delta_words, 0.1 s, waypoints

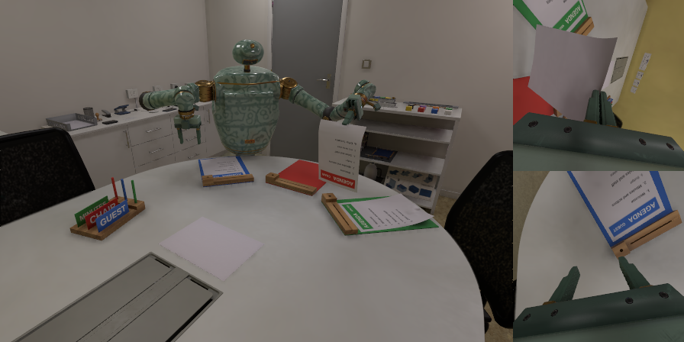R -308 418 1310, 1 99 14, 100 0 -8, 72. L 379 313 1228, -53 57 -63, -38 -82 -43, 1. Base. Camera 632, 0 40 92, 100 0 0

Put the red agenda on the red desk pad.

R left 1 tipaway 0 L right 0 tipaway 0 close 1 B464360544
